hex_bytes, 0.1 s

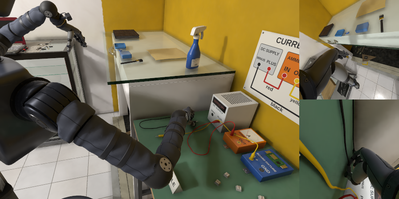R 250 596 748, 75 63 20, -26 0 97, 1, tips 18 35 106, 18 58 108, 6 44 70, -10 40 62, -21 39 56. L -406 260 991, 0 100 0, -47 0 -88, 96, tips 15 12 123, 21 -106 124, 4 -106 125, -13 -107 122, -28 -104 102. Camera 599, 1 52 86, 100 -2 0

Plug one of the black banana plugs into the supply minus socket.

800800800800800800FFF8008008007FF7F18028018017E98017FF7EC800800800800800800800800800000800800800800800800800800800800800800800800800
